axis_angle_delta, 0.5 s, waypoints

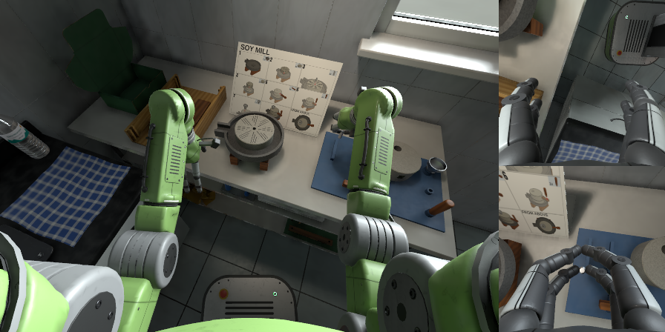R 620 -325 185, 52 -12 -85, -20 -98 1, 0, tips 19 -7 146, 18 7 146, -18 12 147, -18 -12 147. L 466 169 160, 0 0 -100, -100 -2 0, 126, tips 18 74 147, 18 -74 147, -18 -74 147, -18 74 147. Base. Camera 102 -1 750, 53 0 -85, 0 -100 0

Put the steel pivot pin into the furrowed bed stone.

right position: 4.4 20.0 1.2; rotation: 0.05 0.00 1.00 15.2; thumb: 0.0 0.2 -0.1; index: 0.0 -0.3 -0.1; middle: 0.0 -0.6 -0.2; ring: 0.0 0.6 -0.2
left position: 0.0 0.0 0.0; rotation: -1.00 -0.06 -0.03 0.1
base: 0.0 0.0 0.0
